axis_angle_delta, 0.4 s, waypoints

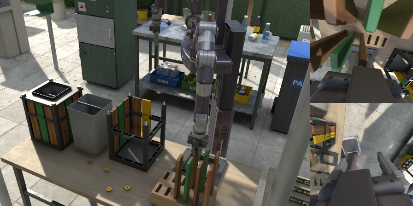R 300 -282 618, 0 0 -100, 0 -100 0, 94. L 99 533 306, 0 0 -100, 89 -45 0, 20. Base. Camera 347 1718 1323, -2 -86 -51, -100 1 2

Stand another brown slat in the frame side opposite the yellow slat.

right position: 0.0 0.0 0.0; rotation: 0.98 -0.22 0.00 0.1
left position: 0.6 -0.2 15.1; rotation: 0.01 0.00 -1.00 10.4; gripper: 0.0
base: 0.0 0.0 0.0
